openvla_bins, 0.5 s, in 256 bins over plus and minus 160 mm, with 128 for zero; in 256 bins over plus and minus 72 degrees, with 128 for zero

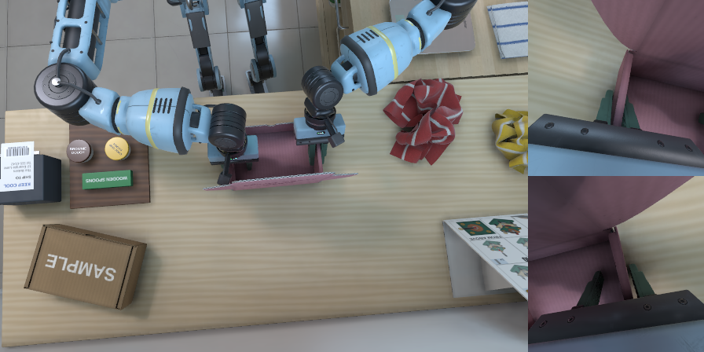R -67 -25 852, 2 34 94, -100 8 -1, 47. L 133 -43 850, 6 68 73, -99 10 -1, 14. Base. Camera 860, 2 -12 -99

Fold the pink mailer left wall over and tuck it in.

122 121 59 122 128 131 103 128 124 94 130 123 133 57 128 128 128
